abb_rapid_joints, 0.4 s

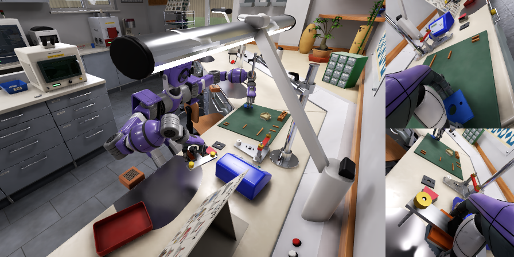R joints 110 67 -48 99 110 -90 -37, 486 -276 133, 4 -3 -100, 32 95 -1, 59, tips 15 10 124, 23 83 126, 6 86 126, -10 43 56. L joints 117 98 -78 82 130 -84 -75, 387 509 51, 5 -6 -100, -53 85 -7, 52, tips 15 -13 124, 24 -80 125, 6 -80 125, -10 -40 60. Torso joints 311. Base. Camera 889 -764 690, -54 64 -54, 78 63 -2
T_ROB_R: MoveAbsJ [109.9,67.4,-47.5,99.3,110.4,-89.7,-36.9], vmax, fine, tool0;
T_ROB_R: g_MoveTo 59.5;
T_ROB_R: Set_thumb [15.1,10.1,124.5];
T_ROB_R: Set_index [23.4,82.7,125.7];
T_ROB_R: Set_middle [6.2,86.4,126.2];
T_ROB_R: Set_ring [-10.0,43.3,56.1];
T_ROB_L: MoveAbsJ [117.4,98.5,-78.0,81.7,129.7,-83.9,-75.0], vmax, fine, tool0;
T_ROB_L: g_MoveTo 52.3;
T_ROB_L: Set_thumb [15.4,-12.9,124.4];
T_ROB_L: Set_index [23.6,-80.2,125.0];
T_ROB_L: Set_middle [6.3,-80.1,125.0];
T_ROB_L: Set_ring [-9.7,-39.9,59.7];
Set_torso [311.2];
Set_base [0.0,0.0,0.0];

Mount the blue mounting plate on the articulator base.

T_ROB_R: MoveAbsJ [110.1,67.3,-47.5,99.2,110.4,-89.9,-36.7], vmax, fine, tool0;
T_ROB_R: g_MoveTo 44.3;
T_ROB_R: Set_thumb [18.7,48.1,115.5];
T_ROB_R: Set_index [20.1,61.5,122.5];
T_ROB_R: Set_middle [7.8,68.2,123.4];
T_ROB_R: Set_ring [-9.9,43.4,56.2];
T_ROB_L: MoveAbsJ [116.2,111.4,-76.5,117.0,122.9,-58.8,-40.3], vmax, fine, tool0;
T_ROB_L: g_MoveTo 37.7;
T_ROB_L: Set_thumb [15.8,-19.9,123.7];
T_ROB_L: Set_index [23.8,-77.4,124.8];
T_ROB_L: Set_middle [6.3,-76.8,124.7];
T_ROB_L: Set_ring [-9.7,-40.4,58.6];
Set_base [-0.2,0.0,0.0];
